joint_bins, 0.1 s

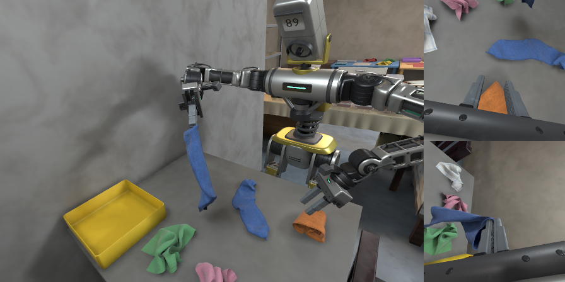R joints 106 51 -97 101 91 -29 -75, 582 -106 412, 65 63 -42, 35 24 90, 2. L joints 65 74 -92 124 66 -33 5, 403 189 128, 40 -50 -77, -78 -63 1, 36. Torso joints 449. Base. Camera 943 330 637, -63 -63 -45, -68 73 -8

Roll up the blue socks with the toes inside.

124 119 128 119 128 130 126 8 128 128 128 128 128 128 128 84 128 128 128 128
